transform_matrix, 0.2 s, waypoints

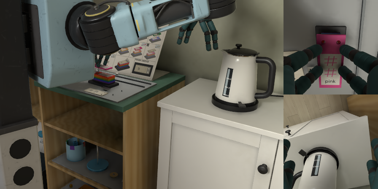R 507 -160 261, 0 0 -100, 0 100 0, 112, tips 19 -66 131, 19 66 131, -19 66 131, -19 -66 131. L 410 316 104, 1 0 -100, 98 21 1, 23, tips 19 20 130, 19 -20 130, -19 -20 130, -19 20 131. Base. Camera -339 -850 463, 62 71 -35, 76 -65 2
right matrix: -1.000 0.001 -0.002 0.507 0.001 1.000 -0.001 -0.160 0.002 -0.001 -1.000 0.261; gripper: 0.112; thumb: 0.019 -0.066 0.131; index: 0.019 0.066 0.131; middle: -0.019 0.066 0.131; ring: -0.019 -0.066 0.131
left matrix: -0.209 0.978 0.005 0.410 0.978 0.209 0.003 0.316 0.002 0.006 -1.000 0.104; gripper: 0.023; thumb: 0.019 0.020 0.130; index: 0.019 -0.020 0.130; middle: -0.019 -0.020 0.130; ring: -0.019 0.020 0.131
base: 0.000 0.000 0.000

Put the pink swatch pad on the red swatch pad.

right matrix: -1.000 0.001 -0.003 0.508 0.001 1.000 0.000 -0.161 0.003 0.000 -1.000 0.260
left matrix: -0.207 0.978 0.004 0.410 0.978 0.207 0.002 0.314 0.001 0.004 -1.000 0.104; gripper: 0.008; thumb: 0.019 0.014 0.129; index: 0.019 -0.010 0.127; middle: -0.019 -0.011 0.127; ring: -0.019 0.010 0.128
